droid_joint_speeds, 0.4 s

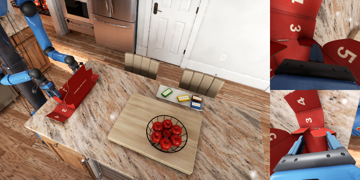R joints -19 -12 125 -7 -89 -74, 428 -126 106, 43 1 -90, -90 -2 -43, 75. L joints -16 2 106 -8 -79 -74, 541 119 88, 50 1 -86, 86 2 50, 0. Torso joints 831. Base. Camera 1285 -667 1123, -23 63 -75, 92 38 4

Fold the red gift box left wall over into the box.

[0.07, 0.23, -0.15, 0.03, -0.07, -0.08, 0.20, 0.00, 0.00, 0.00, 0.00, 0.00, 0.00, 1.00, 0.000, 0.000, 0.000, 0.000]
